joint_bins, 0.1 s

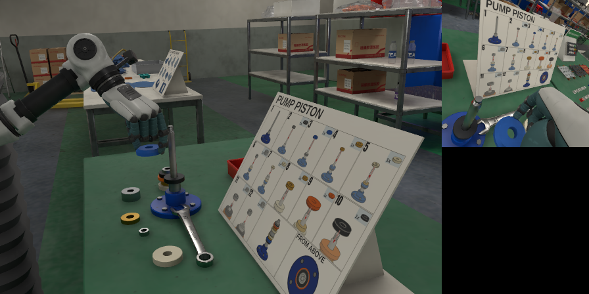R joints 4 8 116 -19 -92 53, 426 -332 972, 12 7 -99, 58 -81 1, 32, tips 15 13 124, 15 76 125, 7 45 63, -10 43 56, -22 41 51. Torso joints 444. Base. Camera 241 -1144 1209, 38 88 -29, 91 -40 -4

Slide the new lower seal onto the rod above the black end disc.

137 128 131 140 126 110 47 128 128 128 128 128 128 128 128 128 128 128 128 128 128 128 128 128 128 128
